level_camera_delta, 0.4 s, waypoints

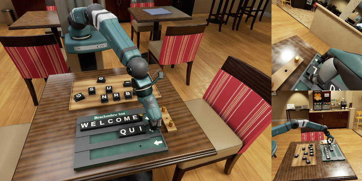R 83 513 440, 13 97 20, 28 15 -95, 21, tips 15 22 124, 15 71 125, 6 45 64. Camera 1328, 1 62 78, 100 -1 0

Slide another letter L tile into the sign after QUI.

R501514499502499503485t500506499i502493499m500500500
